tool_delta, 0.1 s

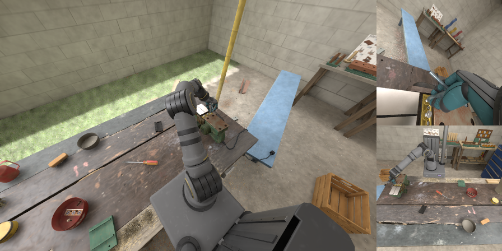R 151 584 600, 4 100 -3, 100 -4 -2, 7, tips 12 27 105, 20 46 107, 5 49 106. Base. Head -38 52. Camera 1559, 0 78 62, 100 0 0

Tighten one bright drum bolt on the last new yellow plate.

R500500500500500500517t500490500i499516500m500511500 B500500500 E500500
